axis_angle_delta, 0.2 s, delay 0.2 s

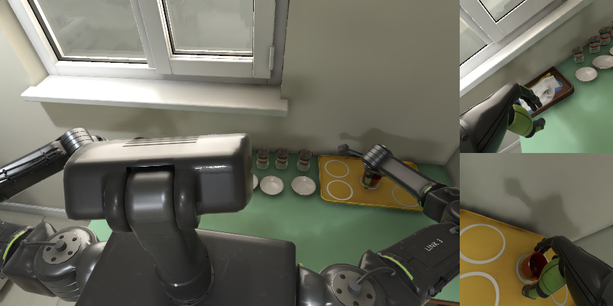R 592 -438 36, 0 -11 -99, 88 -47 5, 76, tips 15 1 124, 24 92 125, 6 92 125, -10 41 64, -22 40 58. L 409 317 180, 2 -12 -99, -100 5 -2, 21, tips 15 -29 124, 23 -65 126, 7 -65 125, -10 -40 66, -21 -39 60. Base. Camera -108 -97 819, 68 16 -71, 17 -98 -5

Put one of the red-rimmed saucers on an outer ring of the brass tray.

right position: -0.1 0.1 3.3; thumb: 0.0 0.0 0.0; index: 0.0 0.0 0.0; middle: 0.0 0.0 0.0; ring: 0.0 -0.1 0.1; little: 0.1 -0.1 0.2
left position: 0.0 0.0 0.0; rotation: -0.83 -0.55 0.09 0.1; gripper: 2.1; thumb: 0.0 0.1 0.0; index: 0.0 -0.1 0.0; middle: 0.0 0.0 0.0; ring: 0.0 0.0 0.0; little: 0.0 0.0 0.0
base: 0.0 0.0 0.0
